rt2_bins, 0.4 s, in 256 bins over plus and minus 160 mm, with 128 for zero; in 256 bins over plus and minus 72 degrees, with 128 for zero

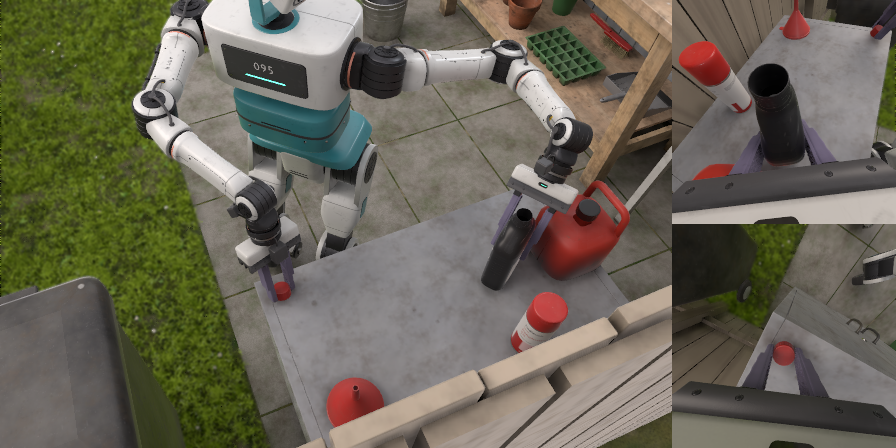R 495 178 21, 19 18 -97, -90 42 -10, 38. L 248 614 98, 61 -14 -78, -22 -98 0, 55. Camera 948 532 1121, -50 -23 -83, -39 92 -2

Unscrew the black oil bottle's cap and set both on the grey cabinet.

0 128 128 128 128 128 128 135 128 128 128 127 127 127 37
